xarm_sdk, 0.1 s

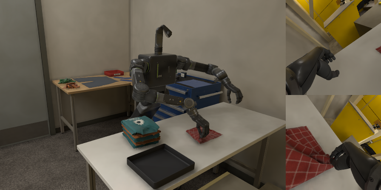R 557 -89 854, 0 0 -100, 91 41 0, 0, tips 17 45 122, 21 58 125, 4 54 124, -13 52 122, -27 54 109. L 509 315 987, 17 1 -98, -98 -1 -17, 39, tips 14 -20 125, 21 -74 125, 4 -74 125, -12 -74 121, -28 -77 109. Base. Camera 1322 -1121 1482, -77 57 -29, 59 81 2
right.set_servo_cartesian([557.4, -88.9, 853.7, 179.9, 0.2, 114.0])
right.set_gripper_position(0)
right.move_thumb(16.8, 44.9, 121.6)
right.move_index(21.5, 57.9, 125.3)
right.move_middle(4.0, 54.4, 124.1)
right.move_ring(-12.9, 51.6, 121.9)
right.move_little(-27.1, 53.7, 109.3)
left.set_servo_cartesian([508.5, 314.9, 986.6, -170.1, 0.3, -89.6])
left.set_gripper_position(349)
left.move_thumb(14.5, -19.6, 124.7)
left.move_index(21.1, -74.1, 125.4)
left.move_middle(3.7, -74.1, 125.4)
left.move_ring(-12.3, -74.5, 121.4)
left.move_little(-28.0, -76.8, 109.2)
base.move(0.0, 0.0, 0.0)

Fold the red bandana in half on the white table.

right.set_servo_cartesian([557.4, -88.6, 855.0, 179.9, 0.1, 114.1])
right.move_thumb(17.3, 58.4, 115.3)
right.move_index(20.4, 45.9, 120.9)
right.move_middle(4.5, 51.2, 122.6)
right.move_ring(-12.9, 51.5, 121.9)
right.move_little(-27.0, 53.7, 109.3)
left.set_gripper_position(351)
left.move_thumb(14.6, -19.4, 124.7)
left.move_index(21.1, -73.5, 125.3)
left.move_middle(3.7, -73.3, 125.3)
left.move_little(-28.0, -77.0, 109.2)
base.move(0.0, -0.1, 0.0)
